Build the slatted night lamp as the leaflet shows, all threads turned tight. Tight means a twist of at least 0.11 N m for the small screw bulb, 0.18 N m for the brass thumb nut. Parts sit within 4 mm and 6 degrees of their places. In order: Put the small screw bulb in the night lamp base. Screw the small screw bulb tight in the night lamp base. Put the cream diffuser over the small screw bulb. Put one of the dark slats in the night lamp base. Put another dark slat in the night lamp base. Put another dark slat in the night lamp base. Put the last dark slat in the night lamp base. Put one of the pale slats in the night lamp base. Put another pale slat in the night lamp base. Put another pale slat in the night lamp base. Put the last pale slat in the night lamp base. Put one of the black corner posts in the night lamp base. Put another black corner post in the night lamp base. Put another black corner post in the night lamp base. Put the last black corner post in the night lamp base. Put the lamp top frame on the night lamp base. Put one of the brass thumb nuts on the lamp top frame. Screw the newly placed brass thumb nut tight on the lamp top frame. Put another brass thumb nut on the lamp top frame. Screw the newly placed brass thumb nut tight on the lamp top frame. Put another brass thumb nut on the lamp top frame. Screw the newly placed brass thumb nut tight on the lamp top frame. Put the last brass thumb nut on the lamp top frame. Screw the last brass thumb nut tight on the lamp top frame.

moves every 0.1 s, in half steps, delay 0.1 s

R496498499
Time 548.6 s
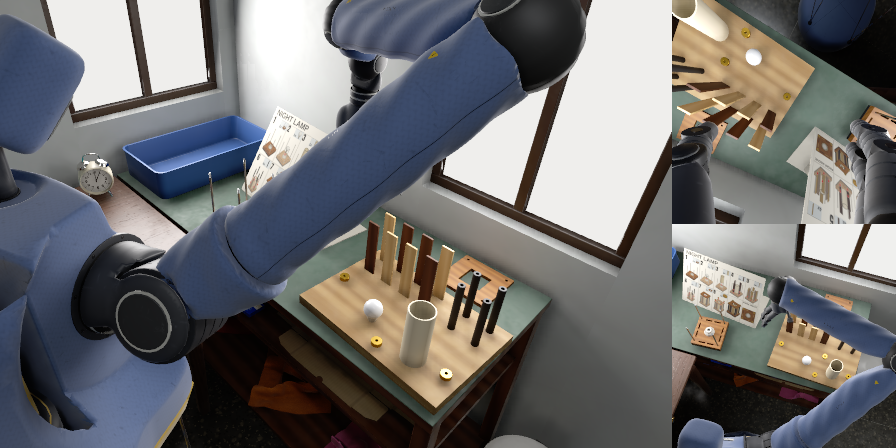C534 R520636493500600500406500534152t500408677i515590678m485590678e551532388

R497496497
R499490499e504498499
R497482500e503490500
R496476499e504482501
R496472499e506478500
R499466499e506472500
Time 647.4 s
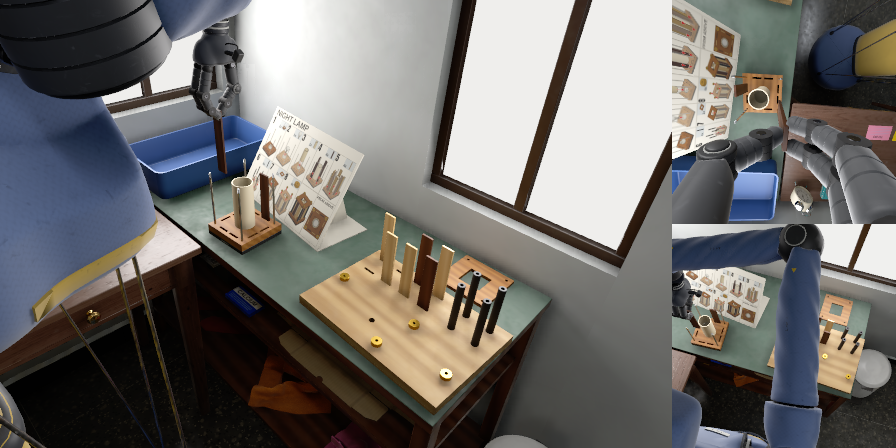C534 R433620539495600493433492427000t500489676i515512677m485512677e517496480

R501630498e493588518
R503628497e490584515
R500616497503498500500
R500590497
R500556497
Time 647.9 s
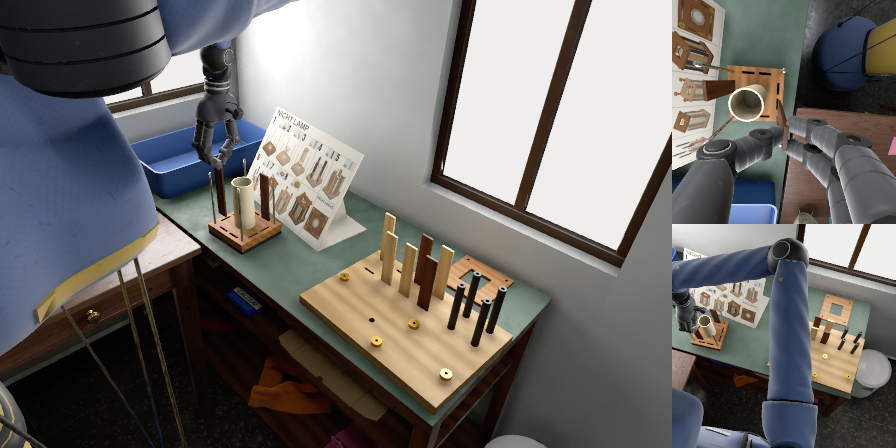C534 R432657539495600493434491425000t500489676i515512677m485512677e513523487

R500528497
hold
hold
R498498499
hold
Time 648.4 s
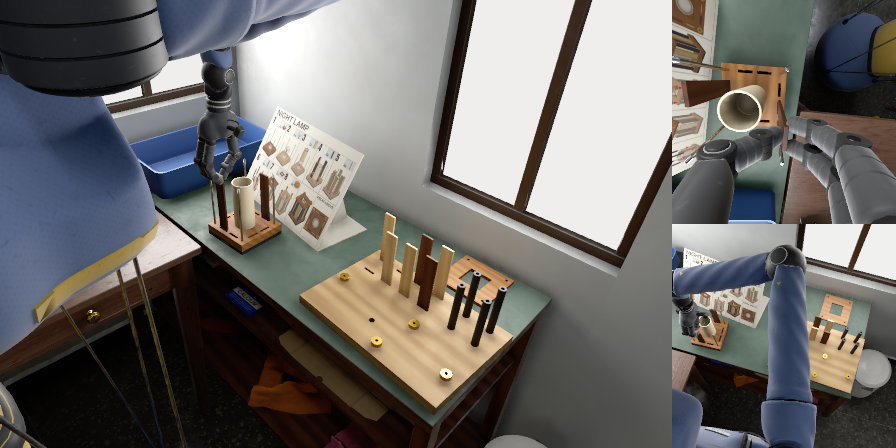C534 R432662539495600494434492425000t500489676i515512677m485512677e513525487

R495500503
R492502506
R493504505
R497504500
R498504499t500517492i500487494m500486494
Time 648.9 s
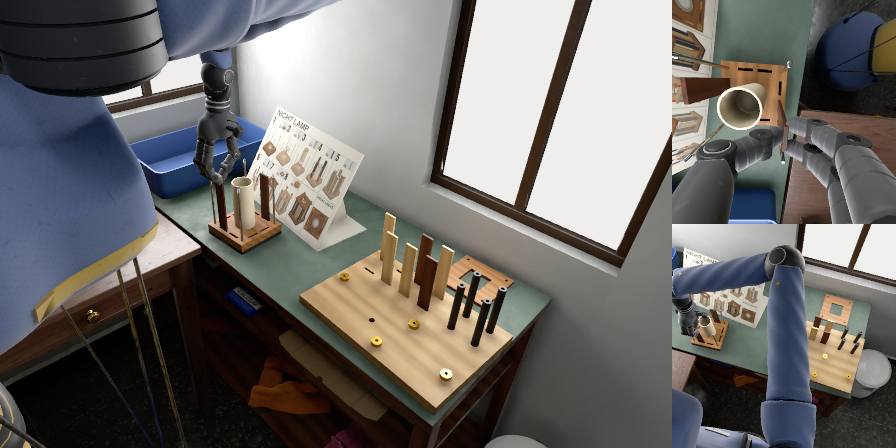C534 R431663540495600494434492425000t500489676i515512677m485512677e512526487

R498504499
R497506500
R497506500
R498498499
hold
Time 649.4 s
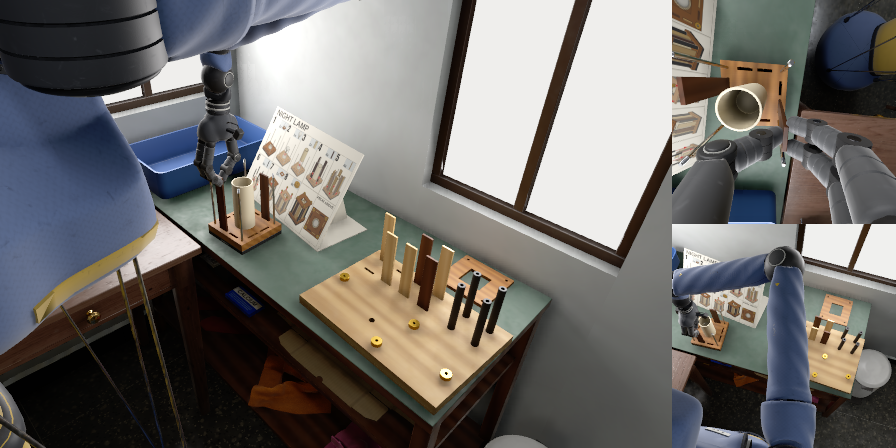C534 R431665540495600494434492425000t500489676i515512677m485512677e512527487

hold
hold
hold
hold
R497492500
R497486500
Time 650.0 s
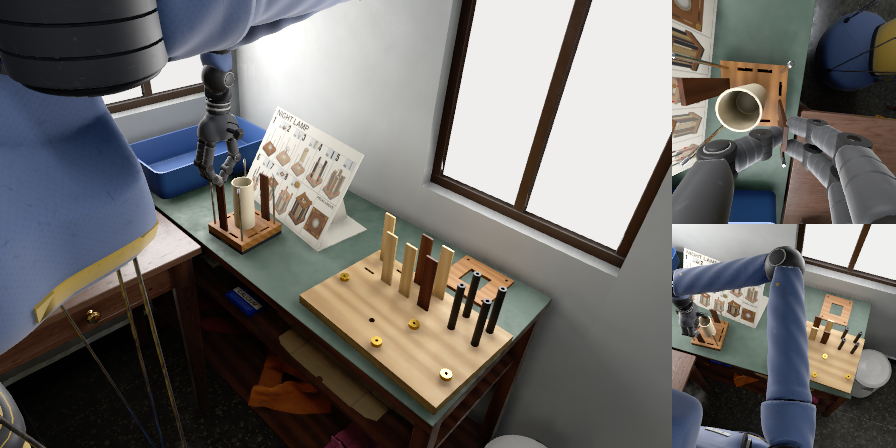C534 R432664540495600494434492425000t500489676i515512677m485512677e512527487

hold
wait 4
R496498499
hold
R496502499
R497504500
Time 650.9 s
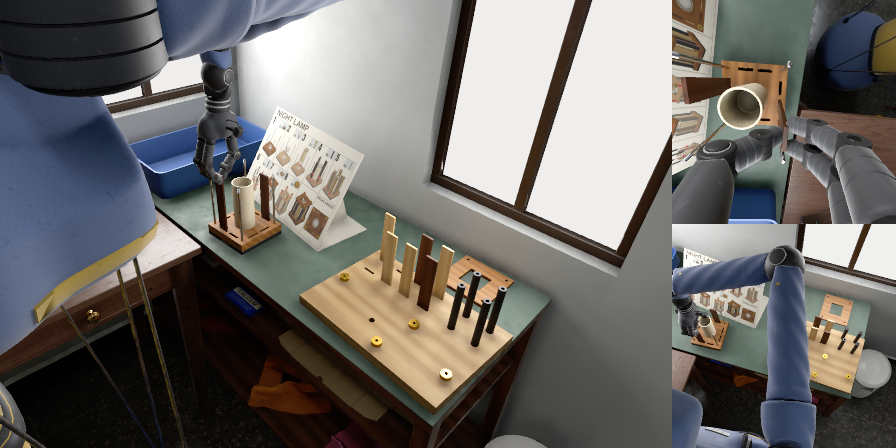C534 R432663540495600494434492425000t500489676i515512677m485512677e512526487

R497506500
R497504500
R498504499
R498504499
R498506499
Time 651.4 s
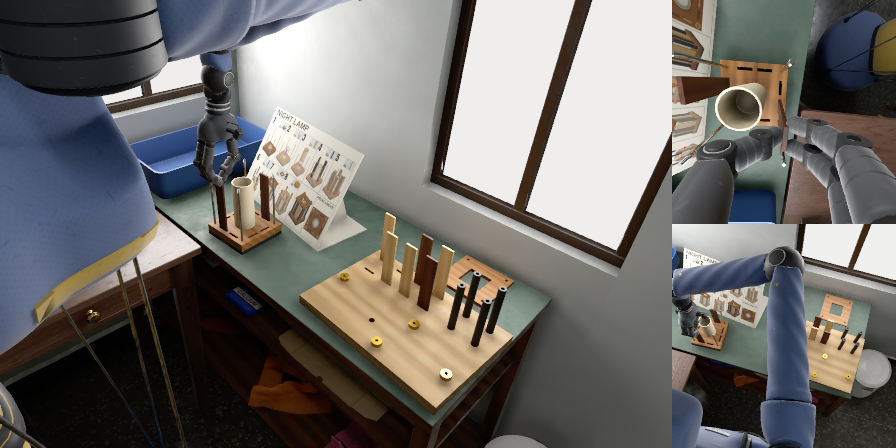C534 R431665540495600494434492425000t500489676i515512677m485512677e512527487

R497508500
R497508500
R496508499
R497510497
R498510499
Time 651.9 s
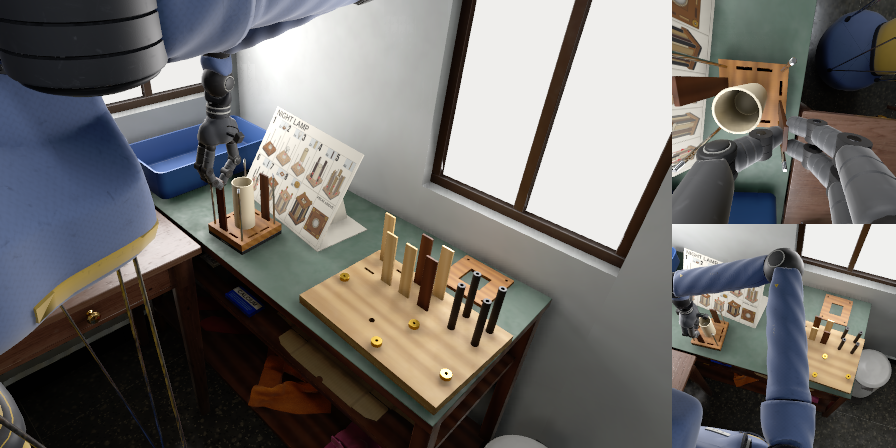C534 R431667540495600494434492425000t500489676i515512677m485512677e511529487

R498508499
R498508499
R498510499
R497508500
R498498499
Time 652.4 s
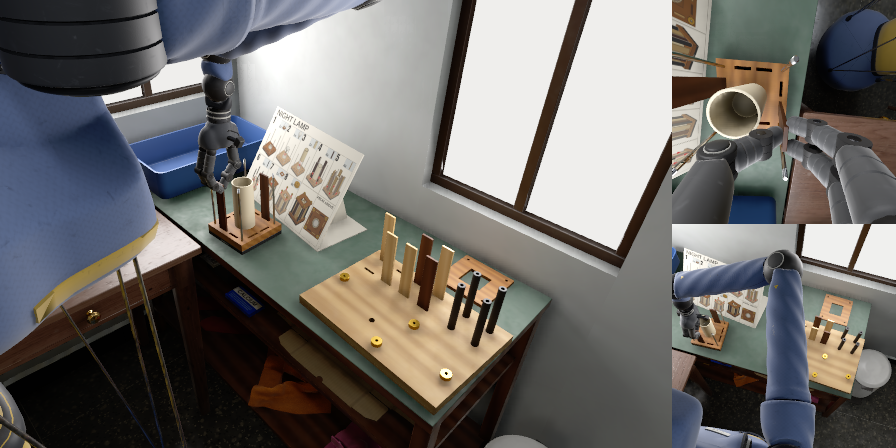C534 R431670540495600494434492425000t500489676i515512677m485512677e511531487

hold
hold
hold
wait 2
R496498499t500511495i500492497m500491496
Rt500503499i500498499m500498499
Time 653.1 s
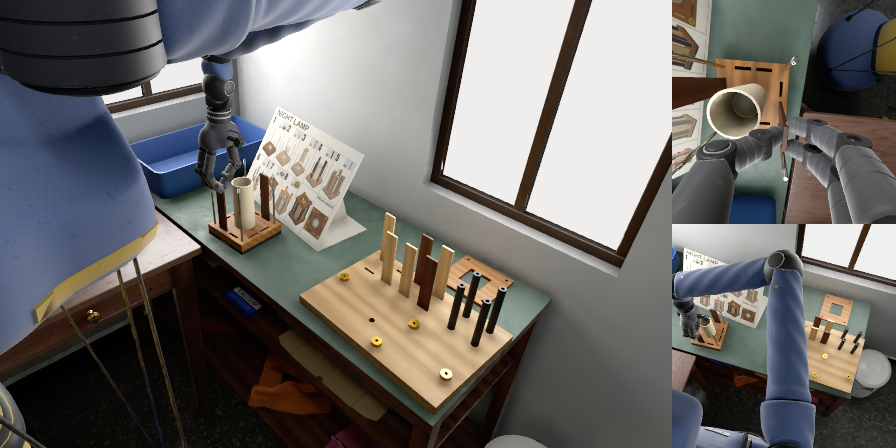C534 R431670540495600494434492425001t500489676i515512677m485512677e511531487

Rt500499500i500501500m500501500
Rt500498500i500502500m500502500
Rt500497500i500503500m500503500
Rt500493500i500505500m500505500
Rt500493500i500505500m500505500
Ri500503500
hold
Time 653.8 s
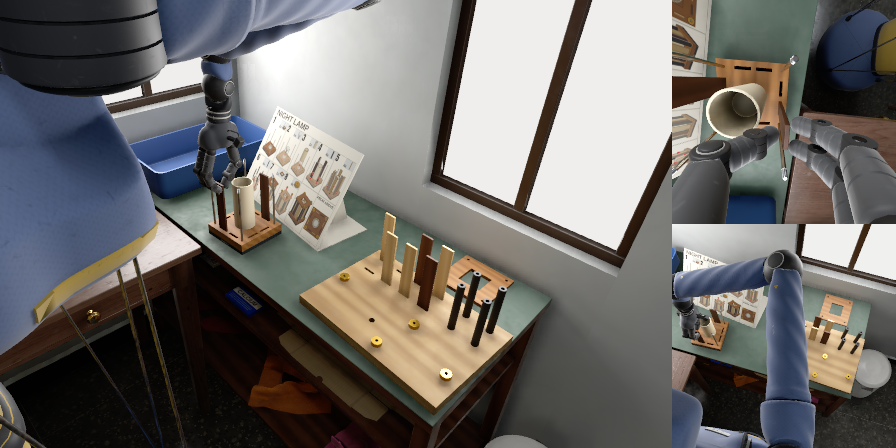C534 R431670540495600494434492425015t500481676i515519677m485518677e511531487

Ri500500501
R497490500m500500501
R497468500
R503440497
R515412492
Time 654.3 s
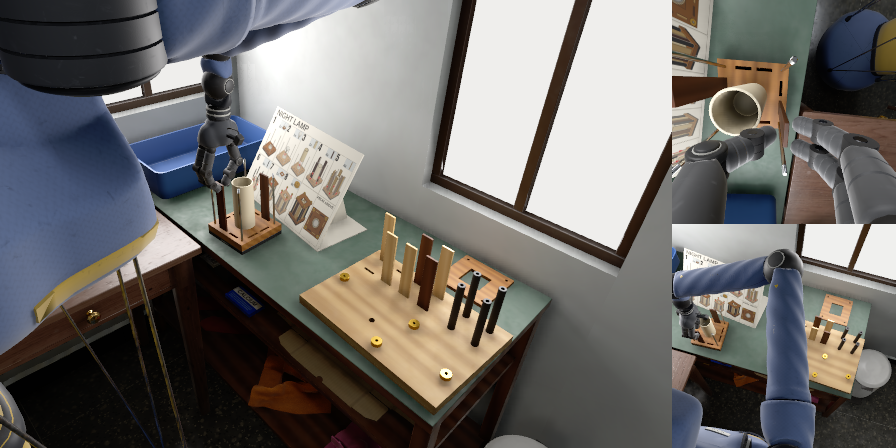C534 R432665540495600494434492425017t500479676i515519678m485519678e513527487

R536406486
R573436470e566450457
R602472458499502502500e581468443
R614494456499504502500
R617502455498504499500
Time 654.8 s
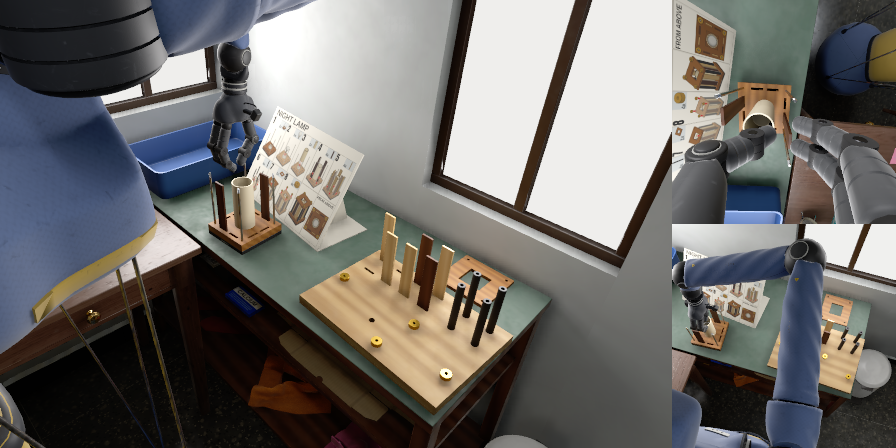C534 R450649533495600495433492426017t500479676i515519678m485519678e532515473

R617504456498504499500
R616504454e577492426
R613504454500502500500e568490427
R613504454501504498500e565492424
R615506451
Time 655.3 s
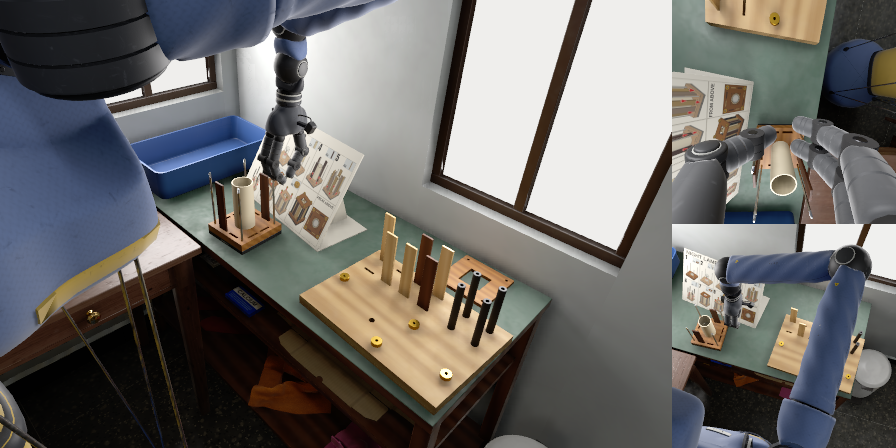C534 R479651522494600495431492428017t500479676i515519678m485519678e549513457

R616504454498502499500
R616504457498504499500
R617504456e551494420
R618504454501502498500e545492420
R617502455501502498500e542496420
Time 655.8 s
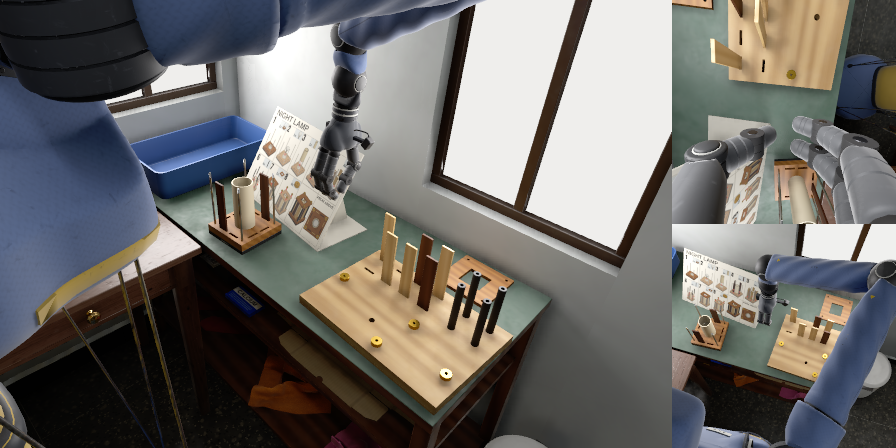C534 R512653509494600495429492430017t500479676i515519678m485519678e565512434

R614504453498504499500e536504428
R614504456500504497500e531500429
R614504456e529502430
R613506457501502498500e530524425
R605518458500504500500e527542431
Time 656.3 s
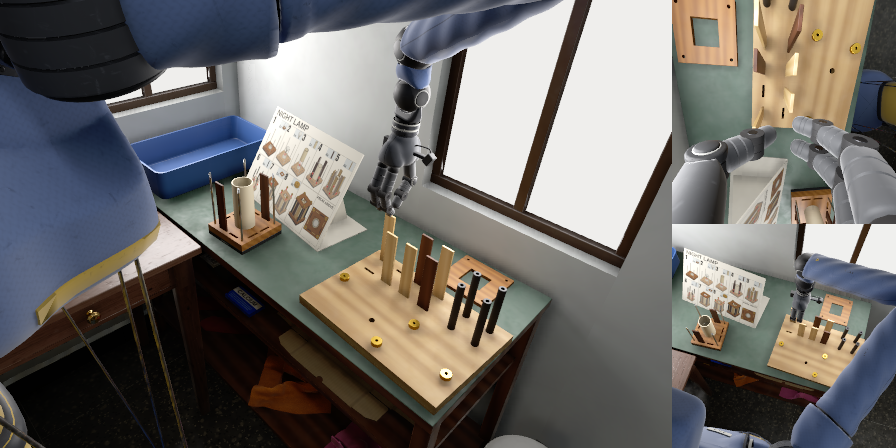C534 R545655497495600496428493431017t500479676i515519678m485519678e575510412

R588528462
R551532480500502497500
R519530493
R503516500
R497502500
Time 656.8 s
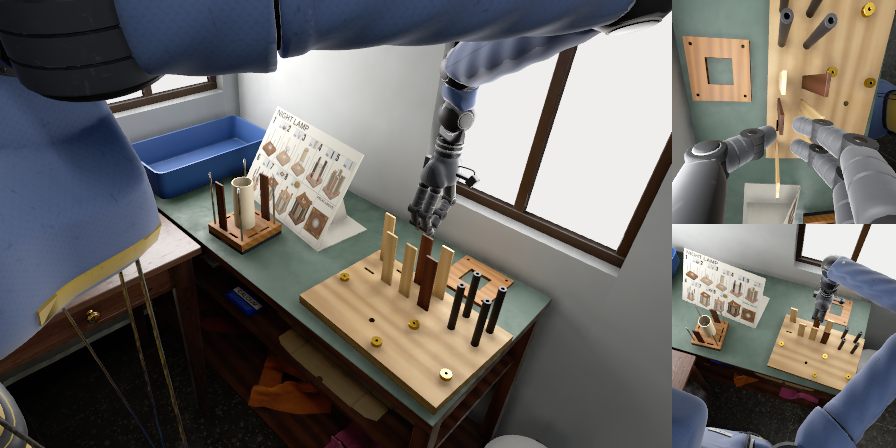C534 R565662489494600495426493433017t500479676i515519678m485519678e580518402

hold
hold
R497514497
R497532497
R498538499
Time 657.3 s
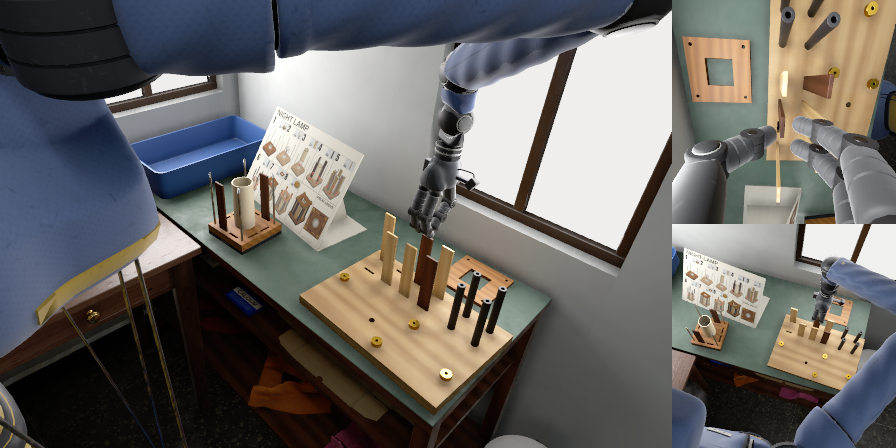C534 R565664489495600495426493433017t500479676i515519678m485519678e580519402

R497530500
R496516499
hold
hold
hold
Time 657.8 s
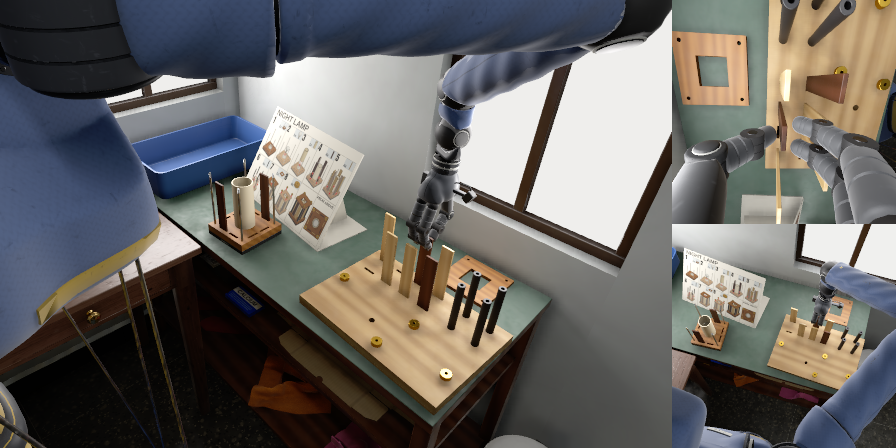C534 R565671489495600495426493433017t500479676i515519678m485519678e579523403

hold
Rt500504501i500495500m500494500
hold
Rt500505500i500494500m500494500
Rt500506500i500494500m500494500
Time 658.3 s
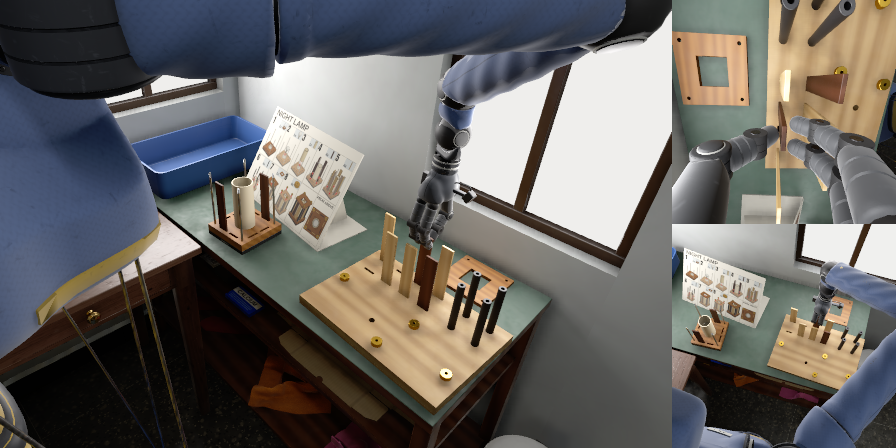C534 R565671489495600495426493433009t500483677i515515678m485514679e579523403

Rt500506500i500494500m500494500
Rt500502500i500494500m500494500
Rt500504498i500496498m500496498
Rt500512494i500492495m500491495
Rt500520490i500487493m500487493
Rt500520490i500486493m500486493
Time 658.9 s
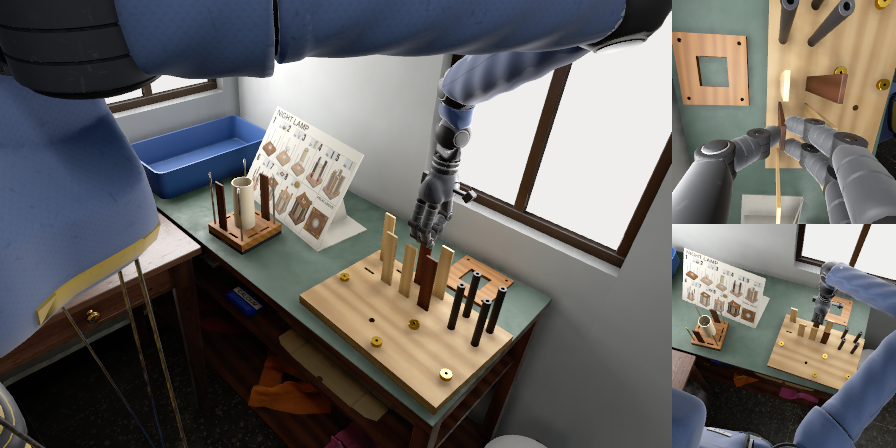C534 R565671489495600495426493433001t500486677i515510678m485510679e579523403

R497488500i500486494
R497470500m500486493
R496460499
R496458499e502480491
R497470497e501484496
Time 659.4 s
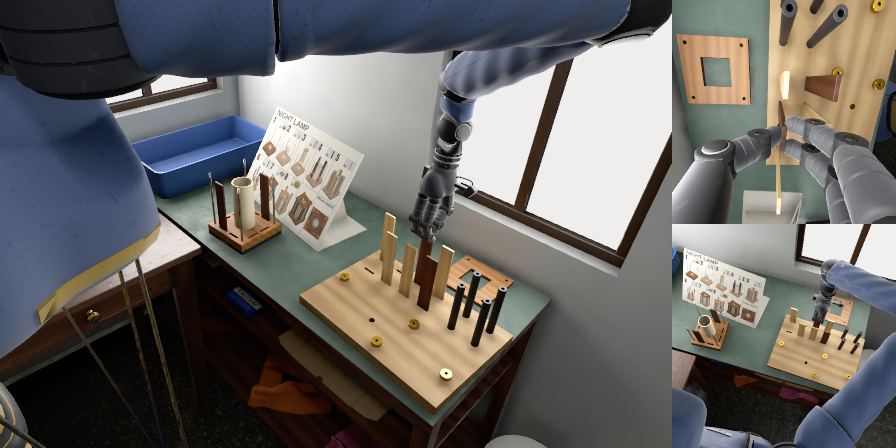C534 R565666489495600496426494433000t500487676i515510678m485510678e580520401

R497484500
hold
R497498500
hold
R498482499500502500500
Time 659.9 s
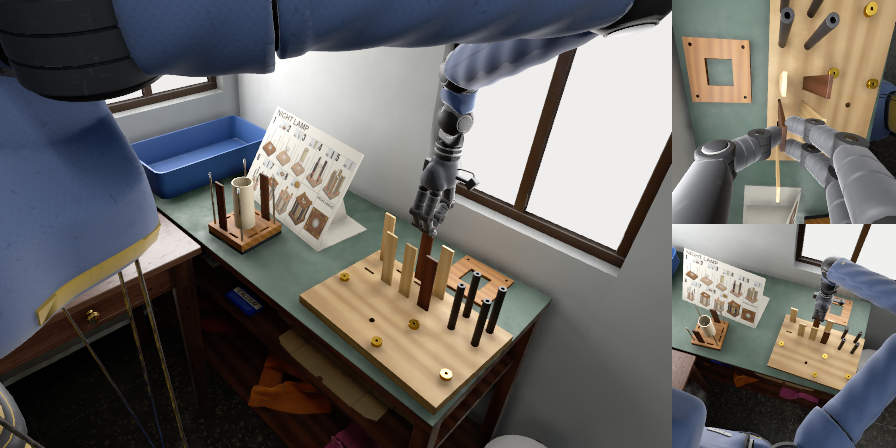C534 R565663489495600495426493433000t500487676i515510678m485510678e580518401

R496456499500508500500
R496422499500514500500
R496392499498518499500e501448477
R493376502498522499500e497438482
R484370507497524500500
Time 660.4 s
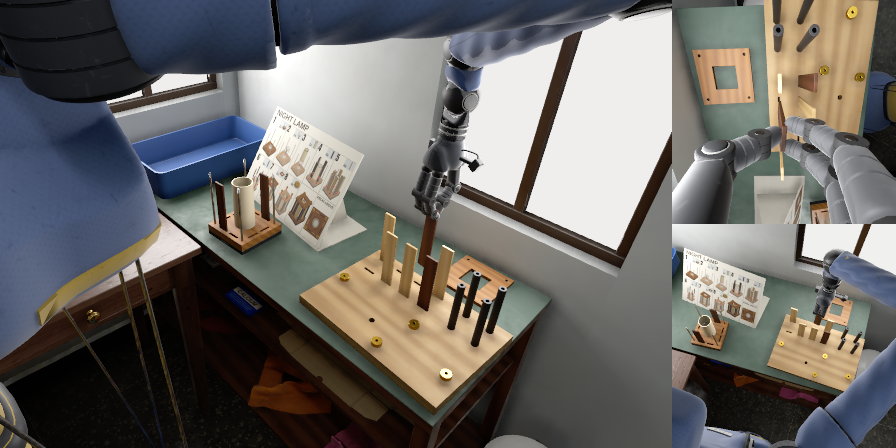C534 R565645489495600496419494442000t500487676i515510678m485510678e580507395

R458390522497526500500
R424422543497528500500
R395454558497526500500e481486565
R384474564499524502500e477494575
R382482564499524502500e475500579
